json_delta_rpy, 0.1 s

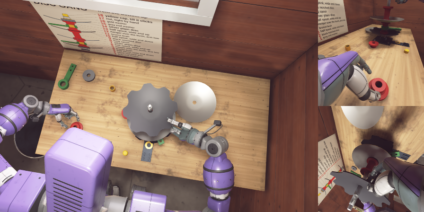R 440 -208 305, 33 93 16, 5 15 -99, 1, tips 16 47 121, 24 63 125, 6 64 124, -10 43 55. L 401 277 54, -44 -37 -82, -65 76 0, 34, tips 15 -12 125, 15 -80 125, 7 -44 75, -10 -40 66. Base. Camera 219 -202 1349, 25 4 -97, 17 -99 0

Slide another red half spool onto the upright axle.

{"right": {"position": {"x": 0.1, "y": 0.1, "z": -12.9}, "rotation": {"roll": -2.0, "pitch": 0.7, "yaw": 0.0}, "grip": 0.00}, "left": {"position": {"x": -3.8, "y": -3.1, "z": -7.5}, "grip": 0.29, "thumb": {"thumb_x": 0.0, "thumb_y": -4.6, "thumb_z": 0.0}, "index": {"index_x": 0.0, "index_y": 2.3, "index_z": 0.0}}}
